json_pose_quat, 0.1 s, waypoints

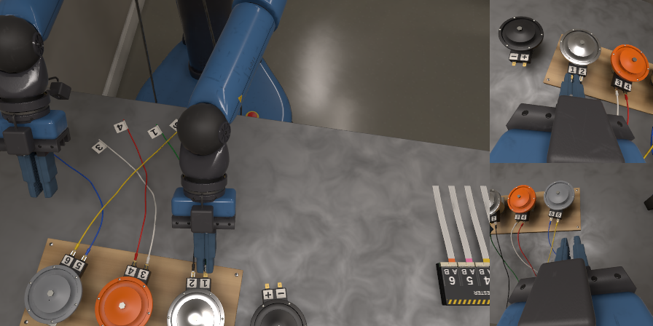R 572 -186 119, 67 0 -74, 0 -100 0, 12. L 674 73 60, 76 1 -65, 1 -100 0, 4. Camera 773 140 775, -36 -1 -93, -3 100 0
{"right": {"position": [0.572, -0.186, 0.119], "rotation": [0.000, -0.934, -0.002, -0.358], "gripper": 0.012}, "left": {"position": [0.674, 0.073, 0.060], "rotation": [0.002, -0.907, -0.003, -0.420], "gripper": 0.004}}

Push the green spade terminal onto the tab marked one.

{"right": {"position": [0.573, -0.186, 0.119], "rotation": [0.000, -0.933, 0.003, -0.359]}, "left": {"position": [0.682, 0.073, 0.061]}}
